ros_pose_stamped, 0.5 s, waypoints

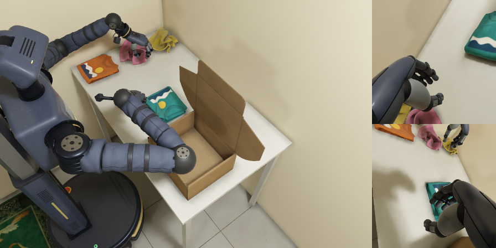R 359 -21 931, 0 0 -100, 66 75 0, 35, tips 15 22 124, 21 72 126, 4 72 125, -13 73 122, -28 75 109. L 568 263 921, 1 0 -100, -85 53 -1, 28, tips 15 -27 124, 21 -70 125, 4 -71 125, -13 -70 122, -28 -72 109. Base. Camera 79 -804 1933, 34 48 -81, 81 -58 0
right_pose: {position: {x: 0.3594, y: -0.0213, z: 0.9310}, orientation: {x: 0.354, y: 0.935, z: 0.001, w: 0.001}}
right_gripper: {position: 0.0348}
right_thumb: {thumb_x: 0.0147, thumb_y: 0.0223, thumb_z: 0.1241}
right_index: {index_x: 0.0213, index_y: 0.0721, index_z: 0.1256}
right_middle: {middle_x: 0.0038, middle_y: 0.0719, middle_z: 0.1252}
right_ring: {ring_x: -0.0127, ring_y: 0.0725, ring_z: 0.1221}
right_little: {little_x: -0.0281, little_y: 0.0747, little_z: 0.1095}
left_pose: {position: {x: 0.5681, y: 0.2626, z: 0.9210}, orientation: {x: -0.483, y: 0.876, z: -0.004, w: 0.002}}
left_gripper: {position: 0.0282}
left_thumb: {thumb_x: 0.0154, thumb_y: -0.0271, thumb_z: 0.1241}
left_index: {index_x: 0.0212, index_y: -0.0699, index_z: 0.1253}
left_middle: {middle_x: 0.0038, middle_y: -0.0706, middle_z: 0.1253}
left_ring: {ring_x: -0.0125, ring_y: -0.0700, ring_z: 0.1219}
left_little: {little_x: -0.0279, little_y: -0.0719, little_z: 0.1089}
base: {forward: 0.0000, left: 0.0000, turn_left: 0.000}

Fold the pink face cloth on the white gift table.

right_pose: {position: {x: 0.3595, y: -0.0212, z: 0.9310}, orientation: {x: 0.354, y: 0.935, z: 0.001, w: 0.001}}
right_gripper: {position: 0.0345}
right_thumb: {thumb_x: 0.0145, thumb_y: 0.0222, thumb_z: 0.1242}
right_index: {index_x: 0.0213, index_y: 0.0714, index_z: 0.1249}
right_middle: {middle_x: 0.0043, middle_y: 0.0720, middle_z: 0.1252}
right_ring: {ring_x: -0.0127, ring_y: 0.0729, ring_z: 0.1221}
right_little: {little_x: -0.0280, little_y: 0.0751, little_z: 0.1095}
left_pose: {position: {x: 0.5728, y: 0.3490, z: 0.8728}, orientation: {x: -0.662, y: 0.749, z: -0.014, w: 0.011}}
left_gripper: {position: 0.0294}
left_thumb: {thumb_x: 0.0155, thumb_y: -0.0248, thumb_z: 0.1240}
left_index: {index_x: 0.0212, index_y: -0.0687, index_z: 0.1252}
left_middle: {middle_x: 0.0038, middle_y: -0.0694, middle_z: 0.1248}
left_ring: {ring_x: -0.0126, ring_y: -0.0696, ring_z: 0.1219}
left_little: {little_x: -0.0279, little_y: -0.0714, little_z: 0.1089}
